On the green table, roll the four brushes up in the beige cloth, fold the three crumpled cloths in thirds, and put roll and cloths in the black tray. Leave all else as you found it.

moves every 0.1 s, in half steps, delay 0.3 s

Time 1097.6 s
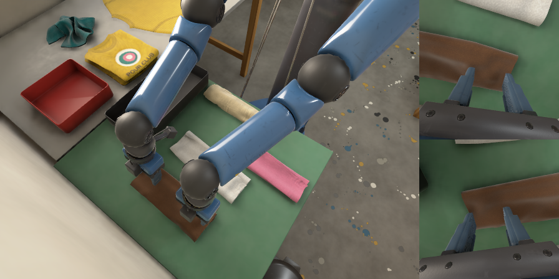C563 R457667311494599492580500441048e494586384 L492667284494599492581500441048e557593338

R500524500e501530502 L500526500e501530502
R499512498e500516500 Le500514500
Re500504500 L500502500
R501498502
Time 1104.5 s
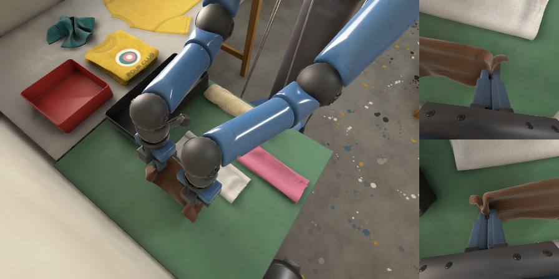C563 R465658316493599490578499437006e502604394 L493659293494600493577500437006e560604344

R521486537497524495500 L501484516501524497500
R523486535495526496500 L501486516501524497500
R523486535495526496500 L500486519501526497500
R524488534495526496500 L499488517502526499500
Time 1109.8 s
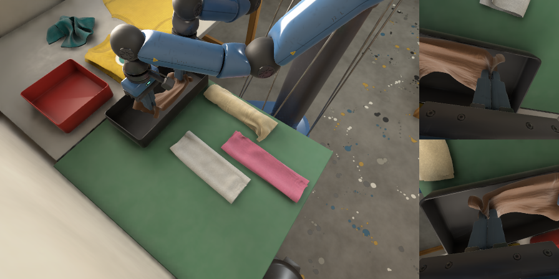C563 R474651392483597484444477420005e530626458 L453651363500600500442500418005e531608369

hold
hold
hold
hold
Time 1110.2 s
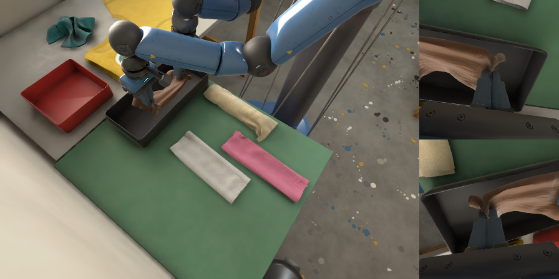C563 R473651393483597485442478421005e530626459 L452651365500600500441500419005e530608369

hold
R496508502501500498500 L496508502
R490518508503500495500 L490518508
R486528510504500493500 L488528511
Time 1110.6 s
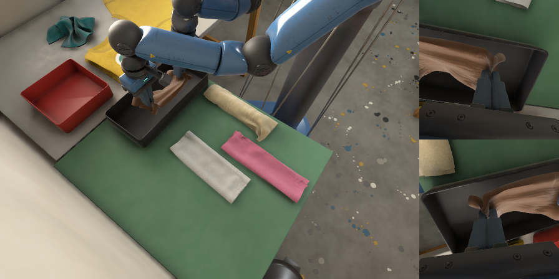C563 R473651394483597485442478421005e530626459 L452651365500600500441500419005e530608369

R486534510507500493500 L486534510
R489534509508500491500 L489534509
R493532507508500491500 L494532506
R499532502507500493500 L499532502
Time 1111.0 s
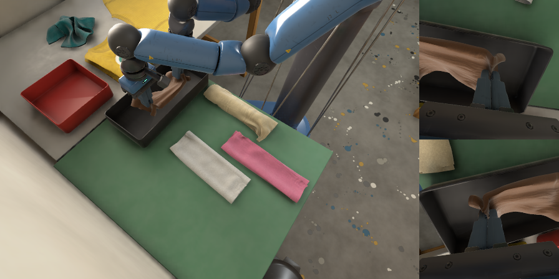C563 R471655395486598487442481421005e529626459 L450655366500600500441500419005e529607370

R504532498506500492500 L501532498
R505530496506500492500 L504528498
R505526496507500493500 L508526496
R506520494506500494500 L511522495
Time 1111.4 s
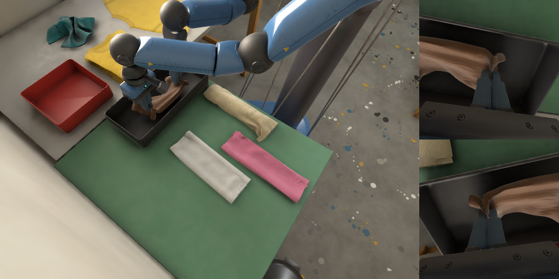C563 R470663396492599493441490420005e527625457 L449663367500600500441500419005e528607371

R507516493 L511518495
R510514492504500498500 L511512495
R511512491 L511510495
R508508491501500498500 L509508497
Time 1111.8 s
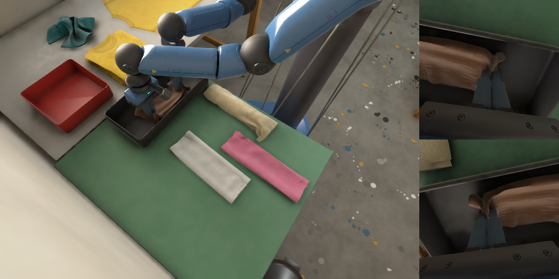C563 R471669395498600497441497420005e525625455 L450669367500600500441500419005e530608370

R506504494 L509506497
R502502497
hold
hold
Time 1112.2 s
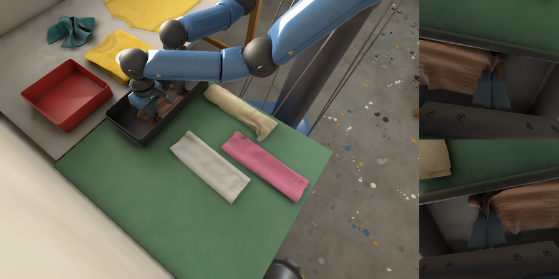C563 R473671393499600499441499419005e525624454 L452671366500600500441500419005e532609370

L500500500500500500506
R500502500 L500502500
L500504500
R500504500 L500504500
R500504500 L500504500
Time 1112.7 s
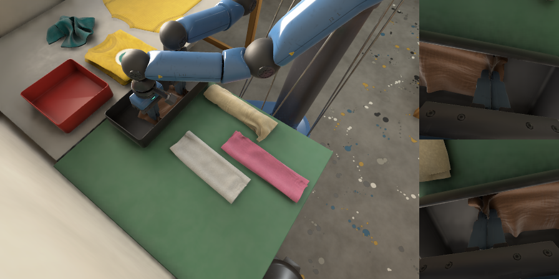C563 R473672393499600499441499419005e525624453 L453672365500600500441500419005e533610370

R502504501
R502504501 L500502500
R500504500
R500506500 L500502500
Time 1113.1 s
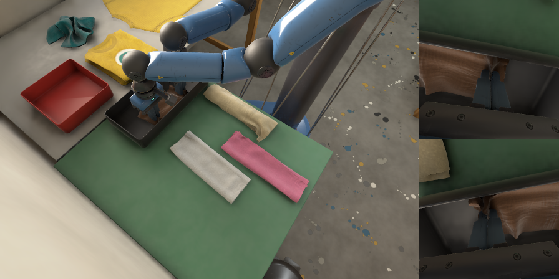C563 R473672393499600499441499419005e525624453 L453672365500600500441500419005e533610370

hold
L500502500
hold
hold
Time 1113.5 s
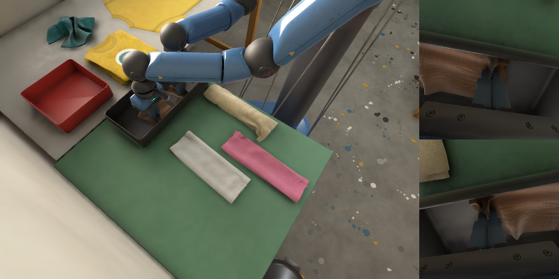C563 R473673393499600499441499419005e525624454 L453673365500600500441500419005e533610370

L500502500
hold
L500504500
R500504500
L500502500
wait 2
R500504500500500500510 L500502500501500498510
R502498501500500500504 L499498497501500498503
R504494505501500498508 L496494495500500500508
R504500505 L494498494
R504504505500500500506 L496502495500500500503
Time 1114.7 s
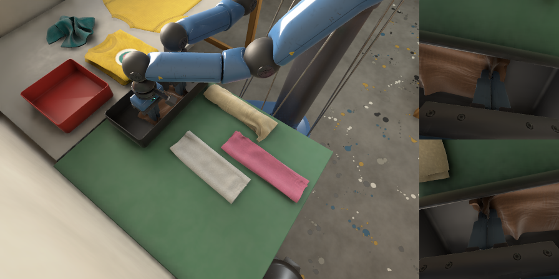C563 R473673393499600499441499419005e525624454 L453673365500600500441500419006e532609370

R504504505 L498504496
R504504505500500500506 L498504496500500500508
R504504505 L496504495
R504506505500500500505 L496504495500500500506
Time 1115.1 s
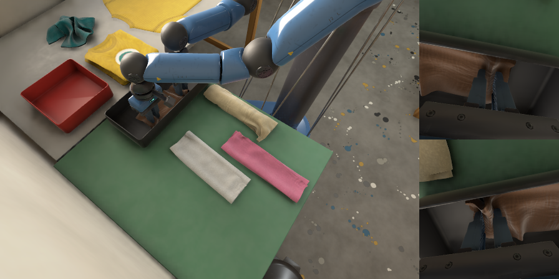C563 R474673394500600500441499419018e526625454 L452673364500600500441500419017e532609369

R504506505 L496504495
R504504508500500500506 L496504495500500500505
R504504508 L496504492
R504504505500500500505 L497504493500500500506
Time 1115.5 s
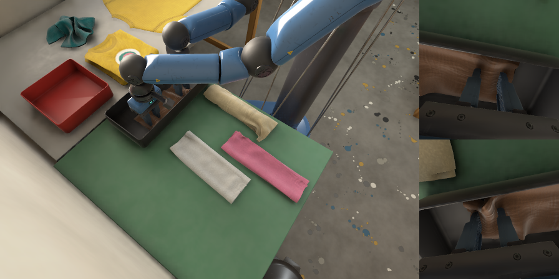C563 R475673395499600499441499419029e527625455 L451674363500600500441500419029e531608369

R504506505 L496504495
R506506506500500500506 L496504495500500500506
R504504508 L497506493
R504504508500500500506 L497506493500500500506
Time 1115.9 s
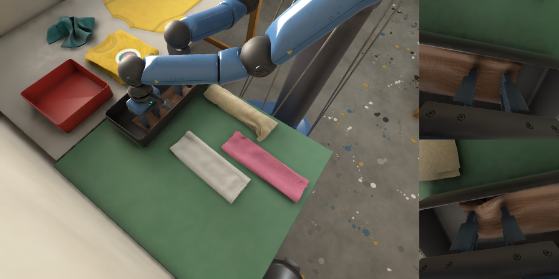C563 R475673396499600499441499419040e527625456 L450674362500600500441500419040e530607368

R504506508 L497504493
L497504493
R501504503 L496504495
R502504501
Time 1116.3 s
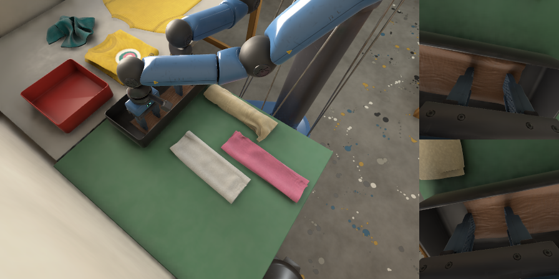C563 R476673397499600499441499419051e528625457 L450674361500600500441500419051e529607368

R502504501
hold
hold
R500500500 L499500497
R500486500e500482500 L499486497e498480499
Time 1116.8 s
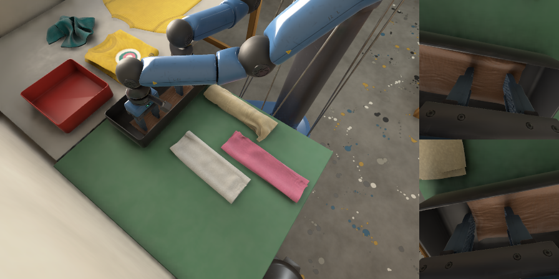C563 R477674398499600499441499419051e529626458 L449674361500600500441500419051e528606368

R500468500e500464500 L498468499e498462499
R500454500e498456499 L499454502e498454499
R502452501e498458499 L503452502e500458500
R502458501e498458499 L502458501e500458500
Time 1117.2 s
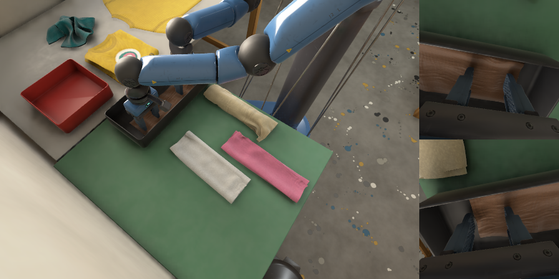C563 R476671398499600499441499419051e529624458 L449671360500600500441500419051e529605367

R500472500e500464500 L500474500e498464499
L500490500
hold
hold
